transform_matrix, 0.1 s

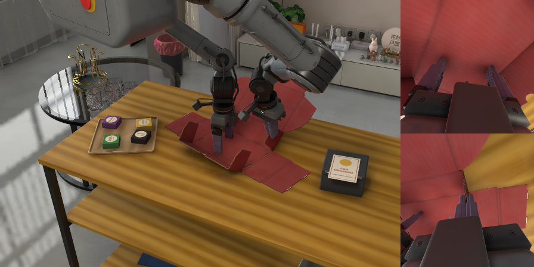R 451 -133 78, 26 -2 -97, -6 -100 0, 3. L 380 11 15, 0 0 -100, -95 -32 0, 83. Base. Camera -628 -902 933, 59 60 -54, 69 -72 -4
right matrix: 0.965 -0.056 0.257 0.451 -0.053 -0.998 -0.019 -0.133 0.258 0.004 -0.966 0.078; gripper: 0.003
left matrix: 0.320 -0.947 -0.002 0.380 -0.947 -0.320 0.003 0.011 -0.004 0.001 -1.000 0.015; gripper: 0.083
base: 0.000 0.000 0.000

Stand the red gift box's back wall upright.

right matrix: 0.939 -0.047 0.340 0.423 -0.044 -0.999 -0.017 -0.131 0.341 0.001 -0.940 0.062; gripper: 0.004
left matrix: 0.322 -0.947 -0.002 0.379 -0.947 -0.322 0.000 0.012 -0.001 0.002 -1.000 0.005; gripper: 0.084
